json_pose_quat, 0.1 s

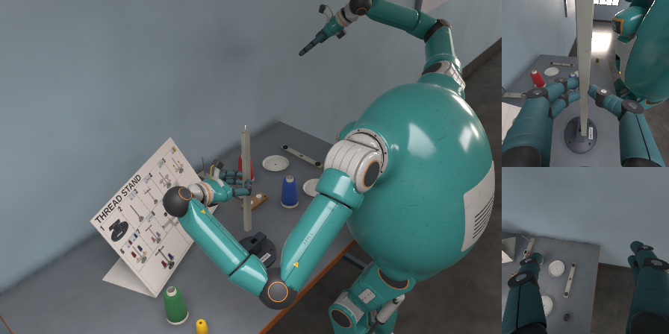R 538 -289 431, 69 14 -71, 20 -98 0, 126, tips 0 -75 146, 12 74 147, -12 74 147. L 289 329 315, 3 -94 -35, -100 -3 0, 8, tips 0 11 143, 12 -14 145, -12 -14 146. Base. Camera -401 975 1088, 57 -55 -61, -73 -69 -5
{"right": {"position": [0.538, -0.289, 0.431], "rotation": [0.039, -0.919, -0.094, -0.381], "gripper": 0.126, "thumb": [0.000, -0.075, 0.146], "index": [0.012, 0.074, 0.147], "middle": [-0.012, 0.074, 0.147]}, "left": {"position": [0.289, 0.329, 0.315], "rotation": [0.399, 0.591, -0.569, 0.410], "gripper": 0.008, "thumb": [0.000, 0.011, 0.143], "index": [0.012, -0.014, 0.145], "middle": [-0.012, -0.014, 0.146]}, "base": [0.000, 0.000, 0.000]}

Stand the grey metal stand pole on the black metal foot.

{"right": {"position": [0.538, -0.289, 0.433], "rotation": [0.038, -0.919, -0.094, -0.382]}, "left": {"position": [0.288, 0.330, 0.275], "rotation": [0.428, 0.568, -0.555, 0.431], "gripper": 0.000, "thumb": [0.000, -0.011, 0.131], "index": [0.012, 0.005, 0.137], "middle": [-0.012, 0.008, 0.136]}}
